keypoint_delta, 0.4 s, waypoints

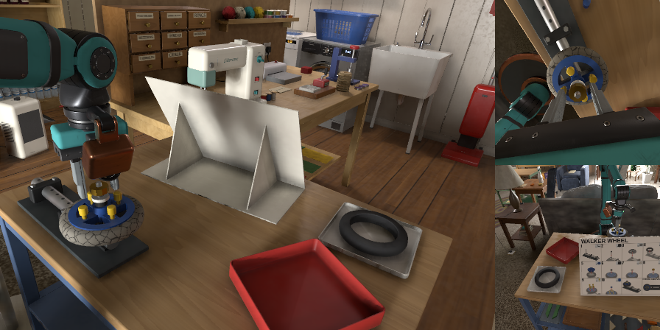R -245 340 549, 0 100 0, 78 0 63, 45. Camera 488, 3 45 89, 100 -7 0

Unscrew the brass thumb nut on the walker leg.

R500500501486500549513500449
